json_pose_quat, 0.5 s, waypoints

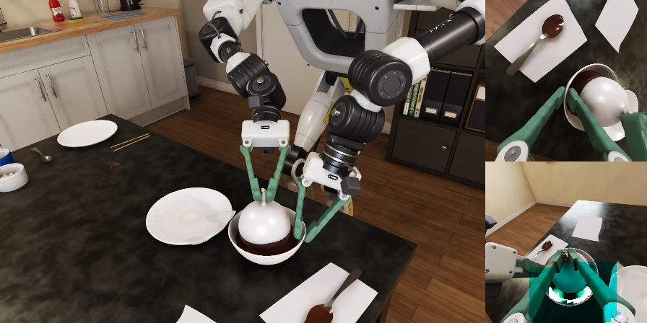R 762 259 153, 71 50 -50, 57 -82 0, 7. L 728 331 65, 39 -16 -91, 47 -81 35, 3. Camera 1183 607 567, -62 -58 -53, -66 75 -6
{"right": {"position": [0.762, 0.259, 0.153], "rotation": [0.151, -0.826, -0.260, -0.477], "gripper": 0.007}, "left": {"position": [0.728, 0.331, 0.065], "rotation": [0.136, 0.937, 0.276, 0.168], "gripper": 0.003}}

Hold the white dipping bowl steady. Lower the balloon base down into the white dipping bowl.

{"right": {"position": [0.750, 0.246, 0.159], "rotation": [0.165, -0.815, -0.251, -0.495], "gripper": 0.000}, "left": {"rotation": [0.135, 0.937, 0.273, 0.169], "gripper": 0.000}}
